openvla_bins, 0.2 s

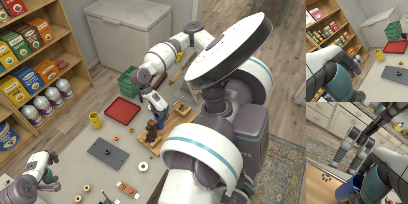R 35 76 1117, 1 68 73, 71 51 -48, 31, tips 22 22 153, 22 91 155, 9 55 79. L -390 264 798, 1 47 88, 34 83 -45, 47, tips 21 -24 153, 33 -91 155, 9 -92 155. Base. Camera 1907, -6 -65 -76

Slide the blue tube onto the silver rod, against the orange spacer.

126 121 120 128 128 128 73 128 126 128 128 130 128 128 128 128 128 128 128 128 128 128 100 128 128 128 128 128 128 128 128 128 128 128 128
